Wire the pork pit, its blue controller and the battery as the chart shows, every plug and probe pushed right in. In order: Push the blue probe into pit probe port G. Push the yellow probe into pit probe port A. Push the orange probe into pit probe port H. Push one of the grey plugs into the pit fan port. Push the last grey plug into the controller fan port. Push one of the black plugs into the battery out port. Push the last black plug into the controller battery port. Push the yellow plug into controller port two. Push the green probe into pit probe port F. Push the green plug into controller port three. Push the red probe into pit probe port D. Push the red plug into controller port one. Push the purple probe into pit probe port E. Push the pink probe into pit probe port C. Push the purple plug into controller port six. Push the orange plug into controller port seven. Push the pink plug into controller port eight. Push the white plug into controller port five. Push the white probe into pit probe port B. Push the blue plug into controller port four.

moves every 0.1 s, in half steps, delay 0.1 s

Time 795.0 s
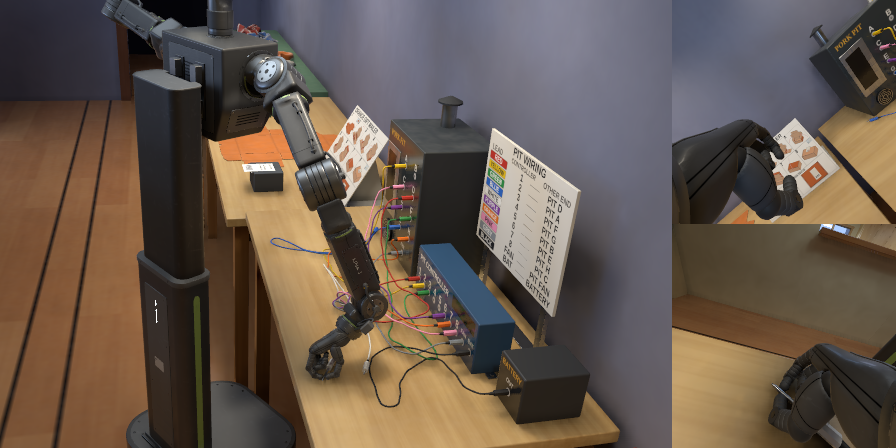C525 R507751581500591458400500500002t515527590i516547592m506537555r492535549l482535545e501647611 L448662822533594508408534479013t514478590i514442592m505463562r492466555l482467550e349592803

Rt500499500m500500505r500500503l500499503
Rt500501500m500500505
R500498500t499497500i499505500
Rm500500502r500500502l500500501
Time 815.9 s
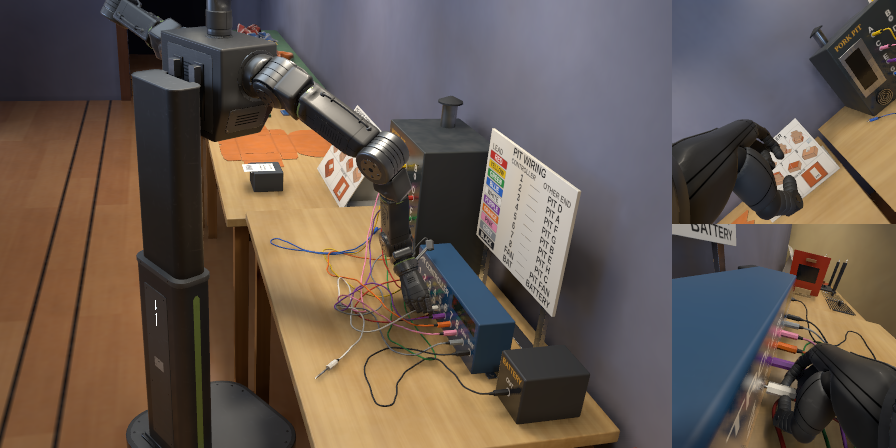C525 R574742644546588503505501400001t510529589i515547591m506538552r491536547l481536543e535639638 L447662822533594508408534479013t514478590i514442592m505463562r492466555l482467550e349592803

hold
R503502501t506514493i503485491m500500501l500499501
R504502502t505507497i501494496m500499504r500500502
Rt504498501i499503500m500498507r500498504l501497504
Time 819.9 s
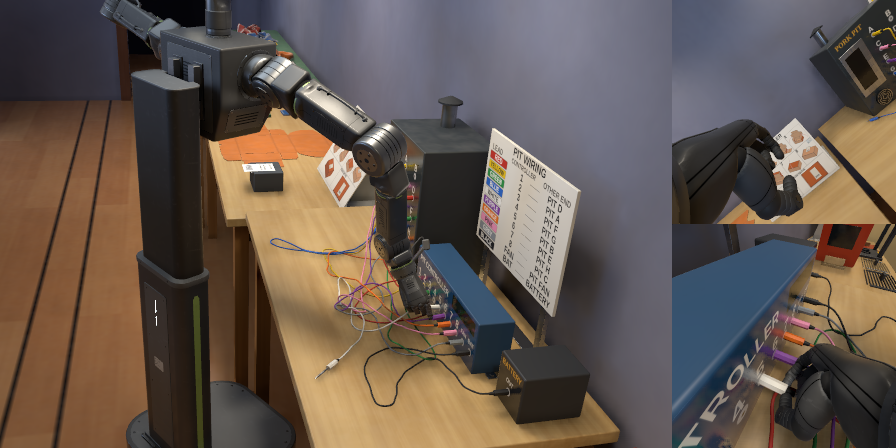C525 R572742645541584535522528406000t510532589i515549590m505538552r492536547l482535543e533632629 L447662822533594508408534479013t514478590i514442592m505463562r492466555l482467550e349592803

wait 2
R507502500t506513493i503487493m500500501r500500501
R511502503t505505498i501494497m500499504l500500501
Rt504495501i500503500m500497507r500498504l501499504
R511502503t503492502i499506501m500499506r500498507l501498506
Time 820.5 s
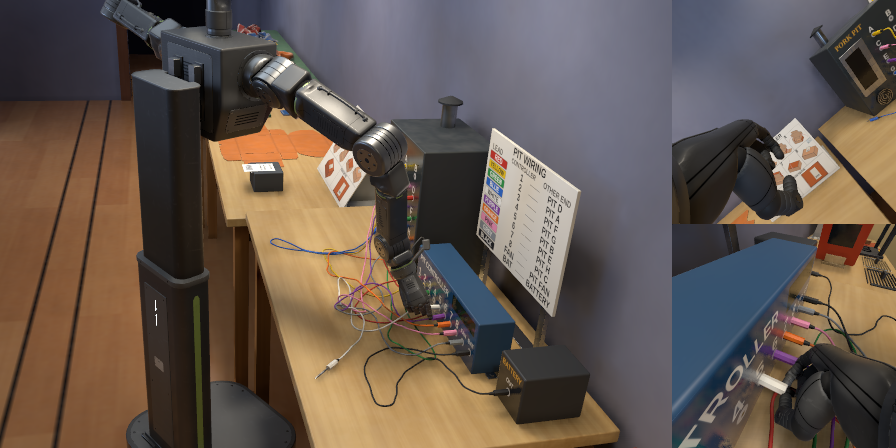C525 R572742645541584535522528407000t511531589i515549591m505537555r492536548l482535543e533631629 L447662822533594508408534479013t514478590i514442592m505463562r492466555l482467550e349592803

R508502502t504492501i499507501
R506502499i499506501m500501503l500499503
Rt501498500i499505501r500500502
Rm500500502r500500502l500500501
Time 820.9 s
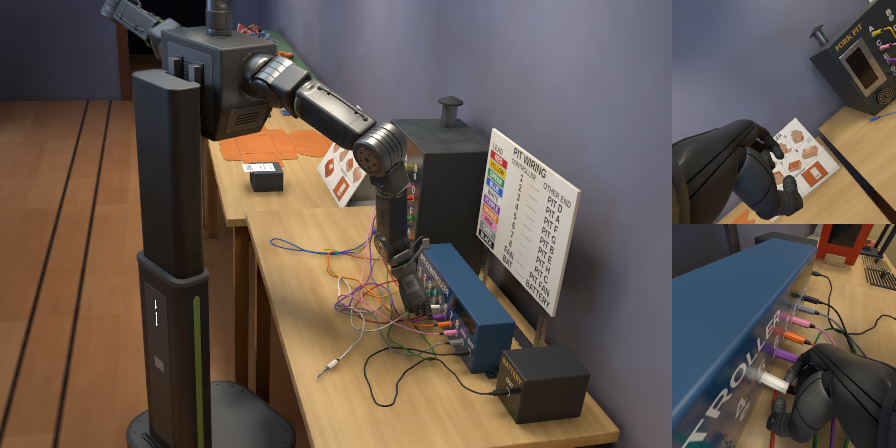C525 R572741646541584535521528407010t515523590i515555591m505536561r492534554l482533549e533631629 L447663822533594507408534479013t514478590i514442592m505463562r492466555l482467550e349592803

Rr500500502
Rm500500501
hold
Ri500504501
Rr500499501
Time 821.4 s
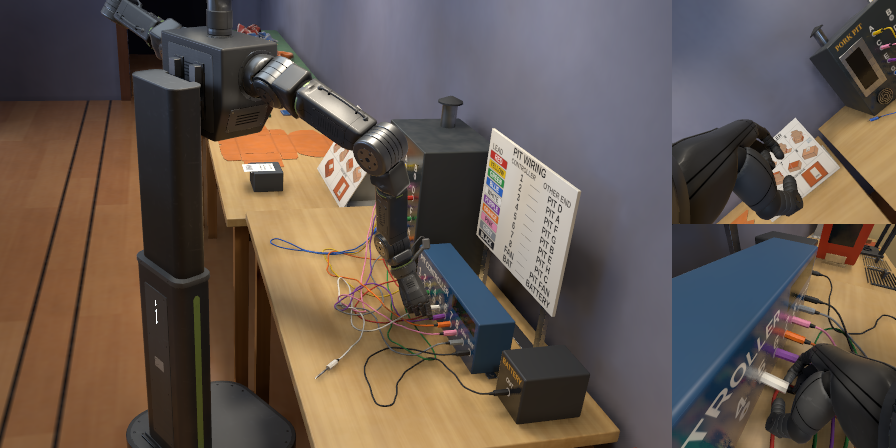C525 R572741646541584535522529407010t515523590i514555592m505536562r492534556l482533550e533631629 L447663822533594507408534479013t514478590i514442592m505463562r492466555l482467550e349592803

R505496492504500500500
R498484485511504498500
R483468473521512496500
R467448457533522496500r500500499
R448438445544530499500
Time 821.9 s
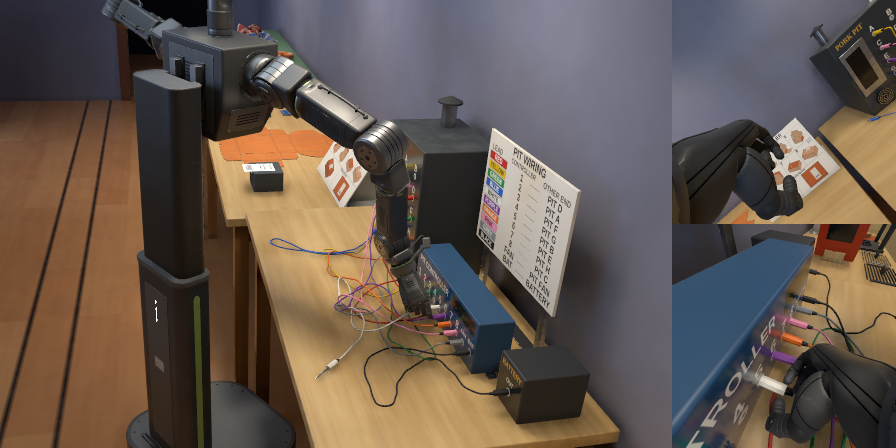C525 R571738643543581539518534408012t515523590i514557592m505536562r492533557l482533550e531626624 L448663822533594507408534479013t514478590i514442592m505463562r492466555l482467550e349592803

R431436437550538502500i499500500
R420444434552542508500t500499500i500499499r500501499
R413454434550544514500
R410464433545548520500t499499500
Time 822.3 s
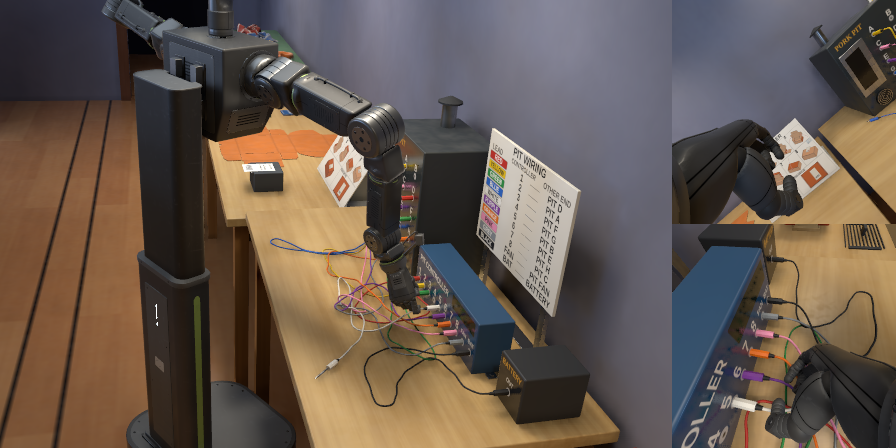C525 R561728634552570549499558419012t515522590i514558592m505536562r492534555l482533550e526612616 L448662822533594508408534479013t514478590i514442592m505463562r492466555l482467550e349592803

R409474436541550524500t500499500
R410480437535552528500
R412484439531554532500
R414488443525554537500
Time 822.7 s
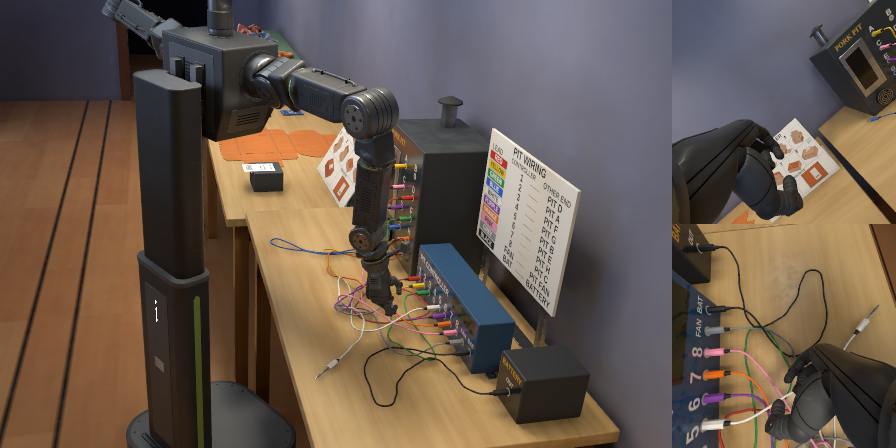C525 R547724623557566549470573438013t514521590i514558591m505536562r492534555l482533550e522605613 L448662822533594508408534479013t514478590i514442592m505463562r492466555l482467550e349592803

R417492448519556540500
R422494452513556541500
R427496458509556541500
R434498461503554543500
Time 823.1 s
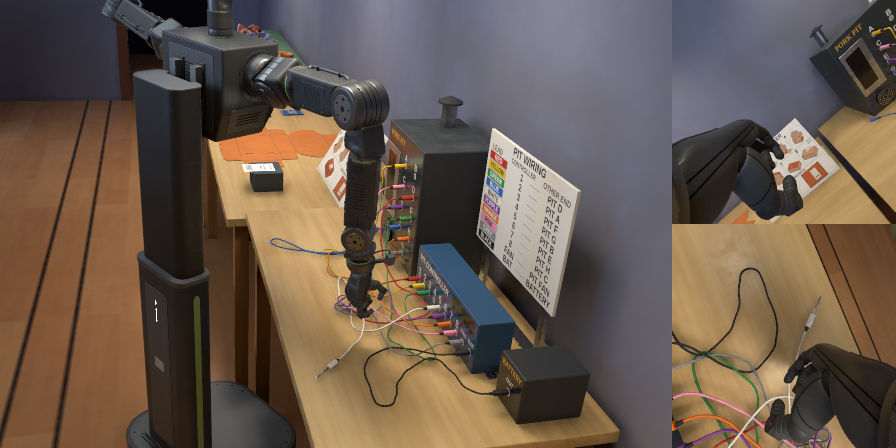C525 R534723615557573538439568460013t514521590i514558591m505536562r492534555l482533550e517601609 L448662822533594508408534479013t514478590i514442592m505463562r492466555l482467550e349592803

R440500466496554544500
R447504471490552546500
R455508476486552546500
R460512480480550545500
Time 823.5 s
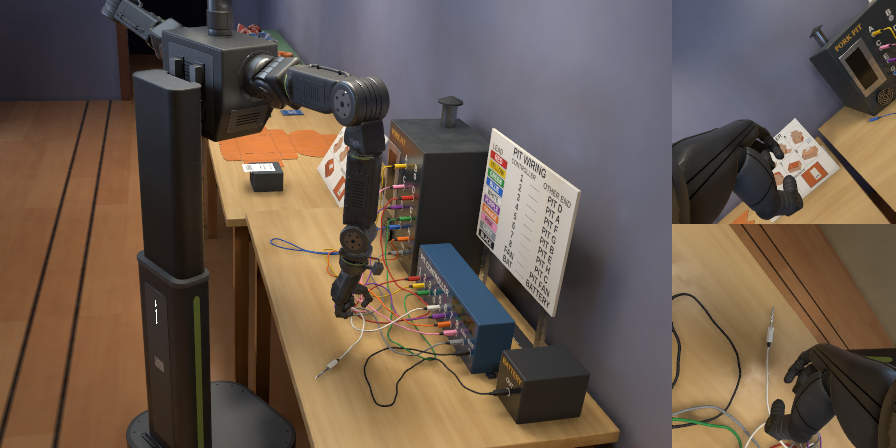C525 R524723608546586521415550482013t514521590i514558591m505536562r492534555l482533550e521600612 L448662822533594508408534479013t514478590i514442592m505463562r492466555l482467550e349592803

R465514484475548543500
R469518488469544542500
R478522490464542541500
R484530493458540539500
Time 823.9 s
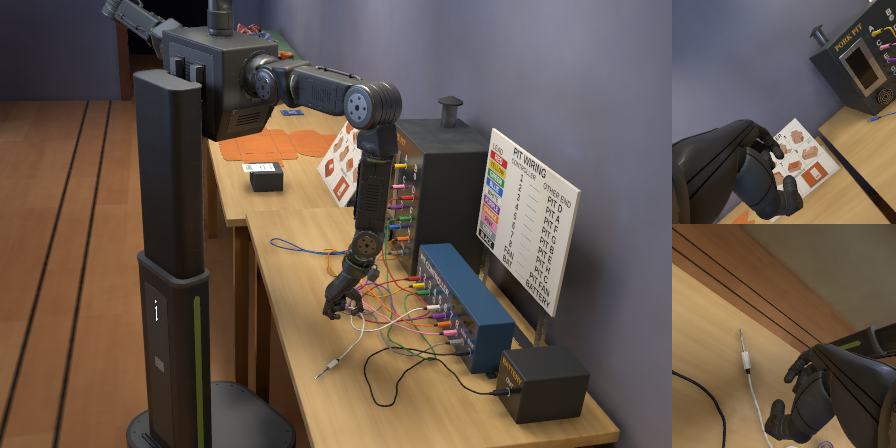C525 R518726605526597498403526501013t514521590i514558591m505536562r492534555l482533550e526606616 L448662822533594508408534479013t514478590i514442592m505463562r492466555l482467550e349592803

R491536496453538538500
R497546499451536535500
R501556502449532531500
R505558504455526525500
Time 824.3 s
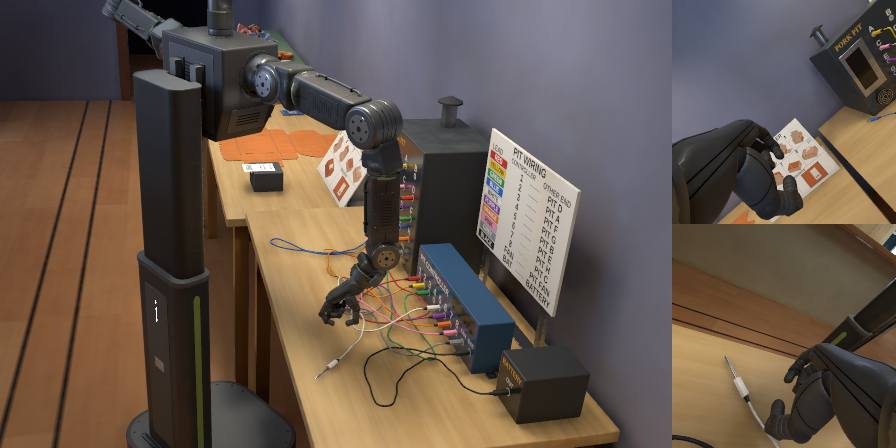C525 R516733604501596471402507518013t515521590i514558591m505536562r492534555l482533550e526620617 L448662822533594508408534479013t514478590i514442592m505463562r492466555l482467550e349592803

R505552504463518520500
R503536505475512513500
hold
hold
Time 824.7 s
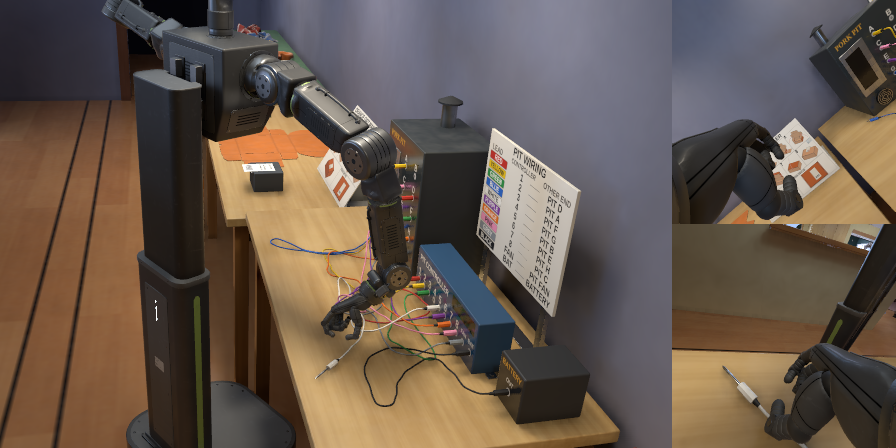C525 R516740604487587453404500528013t515521590i514558591m505536562r492534555l482533550e525633621 L448662822533594508408534479013t514478590i514442592m505463562r492466555l482467550e349592803

R499502498
hold
hold
R493506485500506500500
R489514470500514500500
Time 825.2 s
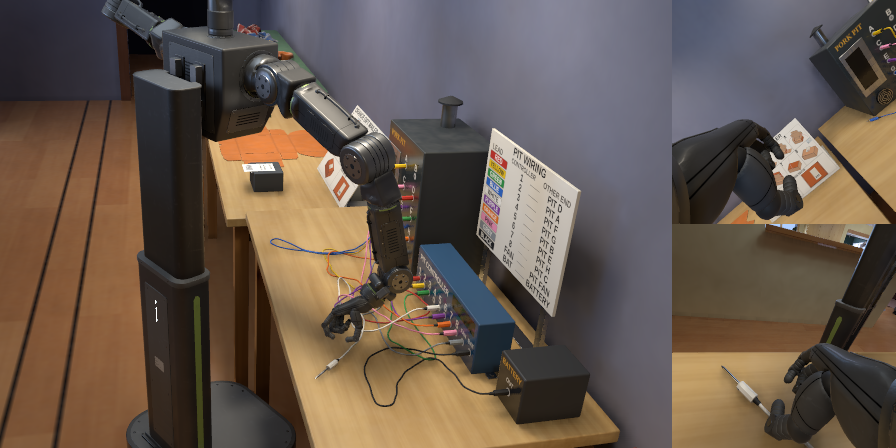C525 R516741604486587452404501528013t515521590i514558591m505536562r492534555l482533550e525634621 L448662822533594508408534479013t514478590i514442592m505463562r492466555l482467550e349592803

R483526452500522500500
R481532441500526500500
R484534451500522500500
R489530467
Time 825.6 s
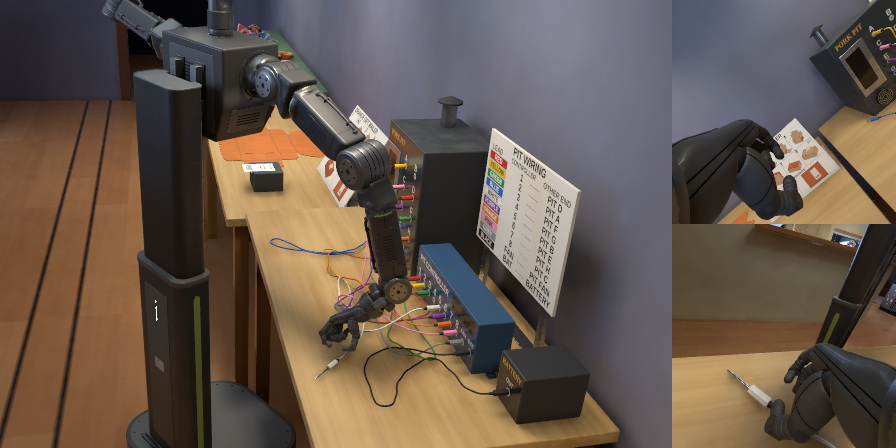C525 R514745596480587454408500540013t515521590i514558591m505536562r492534555l482533550e521642622 L448662822533594508408534479013t514478590i514442592m505463562r492466555l482467550e349592803

R493528485
R495524496500502500500
R498522501
R500516500
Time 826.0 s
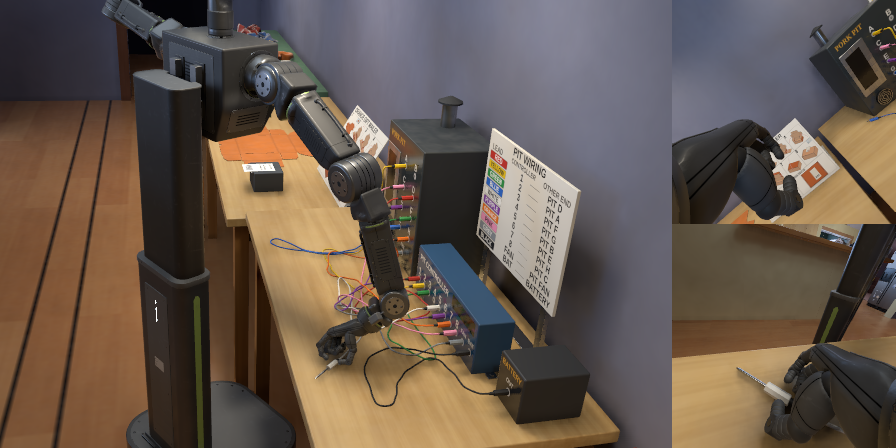C525 R513750594478587455410500544013t515521590i514558591m505536562r492534555l482533550e518648624 L448662822533594508408534479013t514478590i514442592m505463562r492466555l482467550e349592803

R500510500
hold
hold
hold
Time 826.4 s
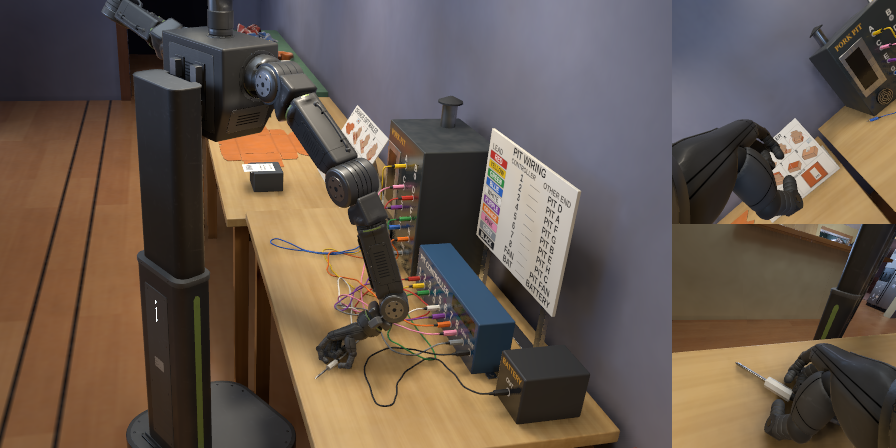C525 R513751594478587455410500544013t515521590i514558591m505536562r492534555l482533550e518650625 L448662822533594508408534479013t514478590i514442592m505463562r492466555l482467550e349592803

Rt500503500i500498500
Rt500505500i500495500
hold
Ri501495500
Ri500495500
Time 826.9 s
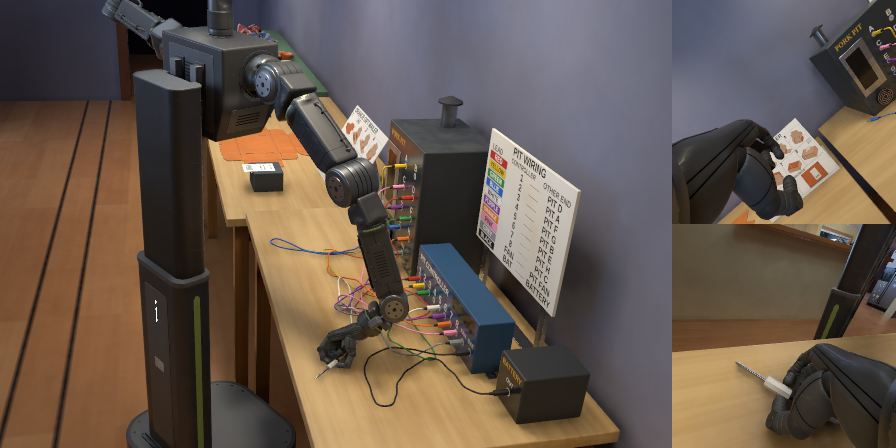C525 R513751594478587455410500544006t515526590i515553591m505536562r492534555l482533550e518650625 L448662822533594508408534479013t514478590i514442592m505463562r492466555l482467550e349592803

Rt499501500i500495500
Rt499502500i500495500
Rt499499500i500499500
Rt500503498i501496498m500500499r500500499l500500499
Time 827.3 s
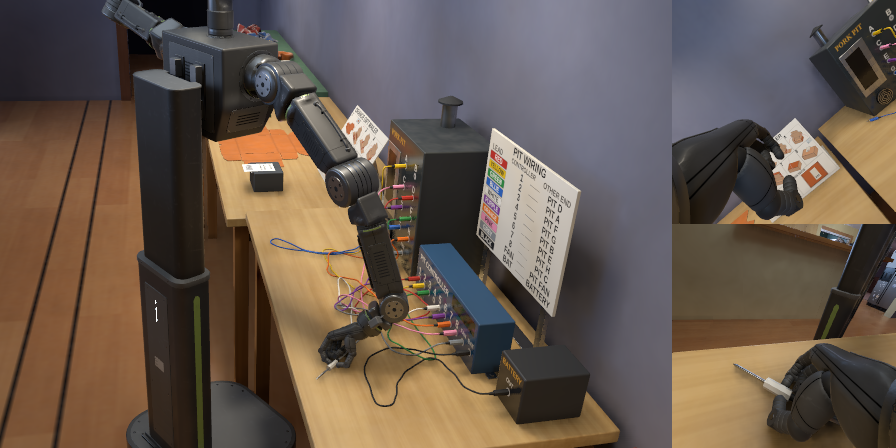C525 R513751594478587455410500544004t515526591i515549592m505536562r492534555l482533550e518650625 L448662822533594508408534479013t514478590i514442592m505463562r492466555l482467550e349592803

Rt500505498i501495497m500500497r500500497l500500498
Rt500503499i500497499
Rm500500497l500500498
Rr500501498
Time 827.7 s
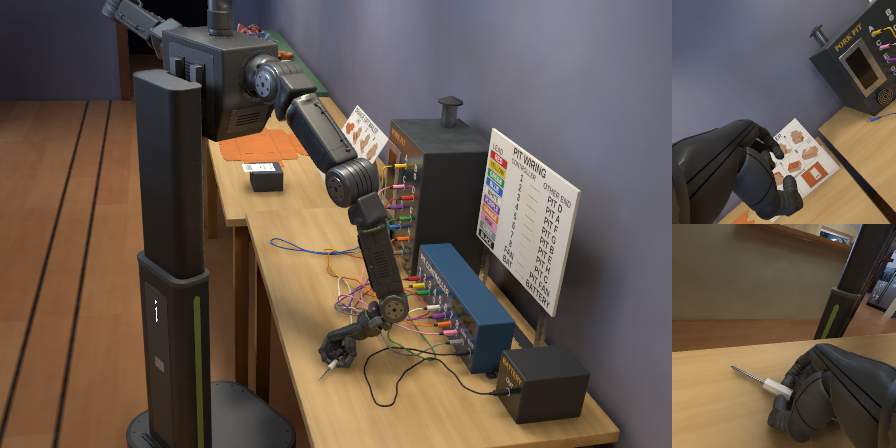C525 R513751594478587455410500544003t515527590i515548592m505536559r492534552l482533548e518650625 L448662822533594508408534479013t514478590i514442592m505463562r492466555l482467550e349592803

Rm500500498l500501498
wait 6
R498494504503496498500t500505498i501495497
R495486508506490499500t501508497i502493496m500501498r500500498l500500499
R494472518513482499500m500500498l500501498
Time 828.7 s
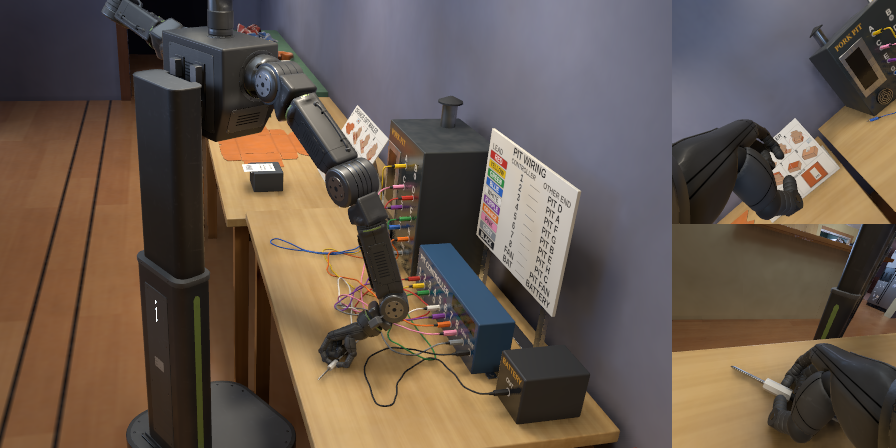C525 R513751594479587456410500543003t514527590i515548591m505536557r492535551l482534546e519648624 L448662822533594508408534479013t514478590i514442592m505463562r492466555l482467550e349592803

R495460526519476500500t501509496i501492496m500500498r500500498
R498450536525472499500t501510496i501490495m500500498r500501498l500501498
R505444546528470497500t502511495i502489494
R519438559534466494500t502513494i502487493m500501498
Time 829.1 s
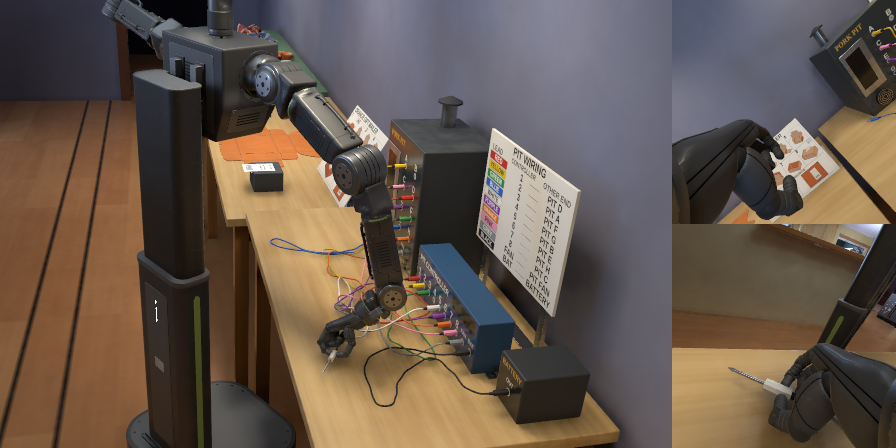C525 R513745599485591462405497530002t514528590i517548591m505537554r492535548l482535543e523635619 L448662822533594508408534479013t514478590i514442592m505463562r492466555l482467550e349592803

R535434570538462493500t503515492i503486491r499501499
R553434580543458490500t502516491i503485490
R566436586546456486500
R573440589548458483500
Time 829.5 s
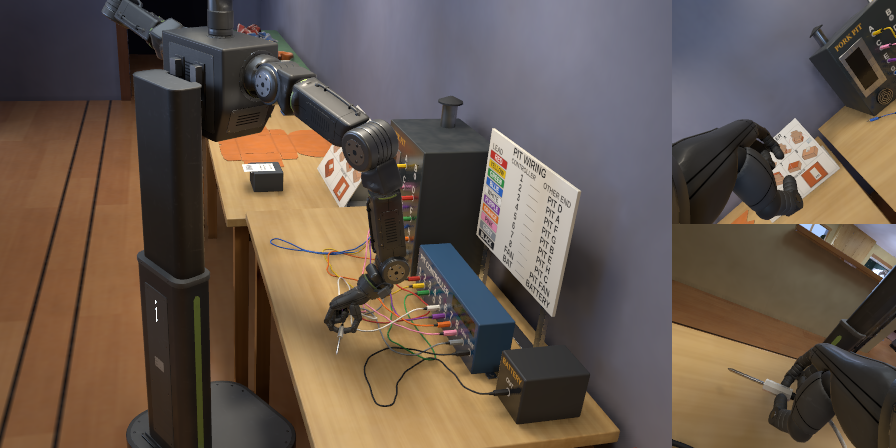C525 R519735611496598481400497507002t514528590i516547591m505538553r491536547l482535543e527620618 L448662822533594508408534479013t514478590i514442592m505463562r492466555l482467550e349592803

R577442592549460480500
R573442594549460477500
R572442595548462475500
R565440596549464473500
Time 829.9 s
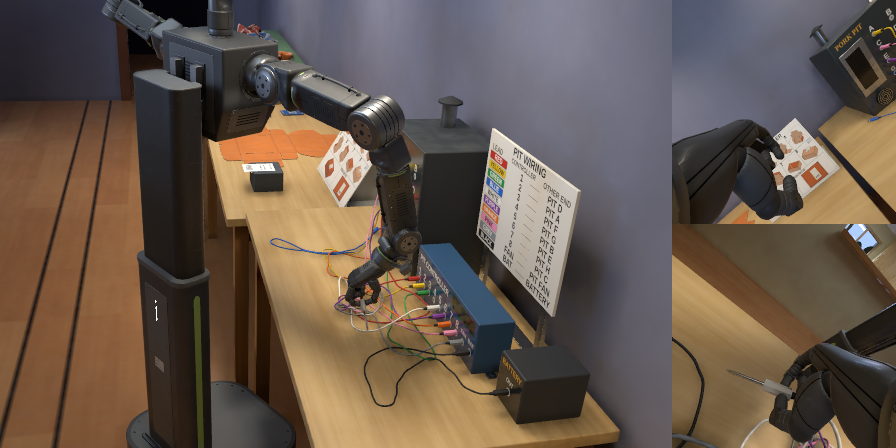C525 R532725627509599508402510485002t514528590i516547591m505538553r491536547l481535543e528609618 L448662822533594508408534479013t514478590i514442592m505463562r492466555l482467550e349592803

R559440597549464468500
R549436599548466464500
R540434600549466461500
R529430602547468458500
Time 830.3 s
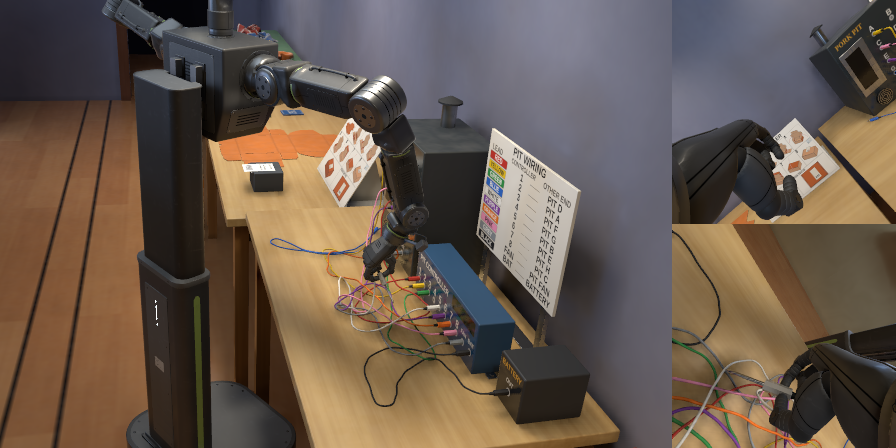C525 R542715644521590537410533471002t514528590i516547591m505538553r491536547l481535543e527599618 L448662822533594508408534479013t514478590i514442592m505463562r492466555l482467550e349592803

R519428601545468454500
R510428601544470452500
R502428604541470452500
R494428606540470450500
